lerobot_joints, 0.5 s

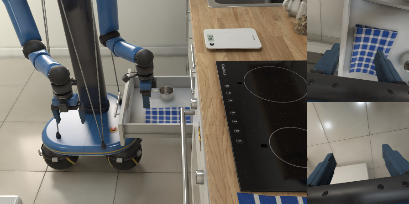R joints -36 19 85 0 -104 36, 456 62 210, 0 0 -100, 0 100 0, 94. L joints 36 -14 118 0 -104 54, 292 370 183, 0 0 -100, -100 0 0, 71. Torso joints 535. Camera 1465 485 1115, -78 -6 -63, -4 100 -4
{"right_j1.pos": -36.5, "right_j2.pos": 18.6, "right_j3.pos": 85.1, "right_j4.pos": 0.0, "right_j5.pos": -103.7, "right_j6.pos": 36.5, "right_grip.pos": 100, "left_j1.pos": 35.9, "left_j2.pos": -14.4, "left_j3.pos": 118.3, "left_j4.pos": -0.2, "left_j5.pos": -104.0, "left_j6.pos": 53.8, "left_grip.pos": 75, "t1.pos": 535.2}

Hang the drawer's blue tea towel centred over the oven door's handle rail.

{"right_j1.pos": -36.5, "right_j2.pos": 18.6, "right_j3.pos": 85.2, "right_j4.pos": 0.0, "right_j5.pos": -103.7, "right_j6.pos": 36.5, "right_grip.pos": 100, "left_j1.pos": 50.1, "left_j2.pos": -11.1, "left_j3.pos": 102.8, "left_j4.pos": -0.2, "left_j5.pos": -91.7, "left_j6.pos": 39.7, "left_grip.pos": 75, "t1.pos": 535.2}
